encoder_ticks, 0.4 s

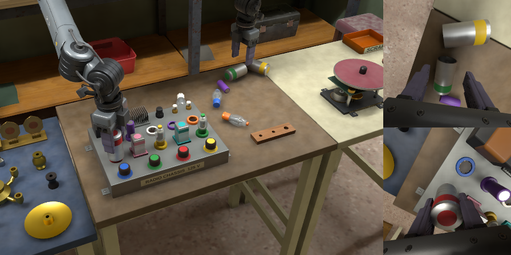R joints -20 15 -3 96 -42 -70 3, 269 -267 111, 0 0 -100, -71 70 0, 44. L joints -11 58 -90 101 16 -42 4, -36 297 77, 0 0 -100, 97 25 0, 61. Torso joints 725. Base. Camera 1132 -442 880, -70 32 -64, 41 91 2
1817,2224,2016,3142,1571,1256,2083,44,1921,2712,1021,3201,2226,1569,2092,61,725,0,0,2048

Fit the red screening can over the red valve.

1828,2242,1982,3110,1610,1283,2076,34,1921,2713,1021,3203,2224,1568,2091,61,725,0,0,2048
